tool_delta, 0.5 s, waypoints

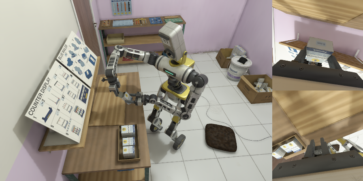R -187 883 890, 13 99 -1, 16 -1 99, 20. L -109 925 877, -98 8 16, -16 1 -99, 61. Base. Camera 1104, -3 69 72, 100 4 0

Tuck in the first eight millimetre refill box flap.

R459500485500503500500 L500500500500500500498 B500500500
